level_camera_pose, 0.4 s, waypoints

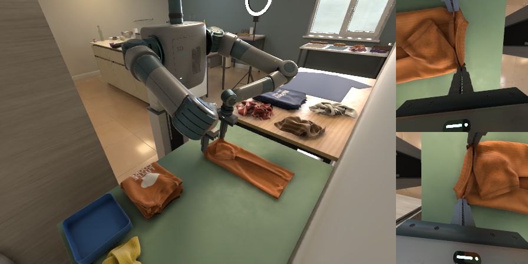R 8 649 766, -10 99 9, 74 13 -66, 2. L 121 651 887, -9 99 10, -74 -13 66, 3. Base. Camera 699, -2 57 82, 100 4 0
R502662442490599509574513434002 L530663472491599510426487566003 B500500500

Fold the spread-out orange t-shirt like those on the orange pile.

R509651436484598515573522435000 L537651466488599512427483566000
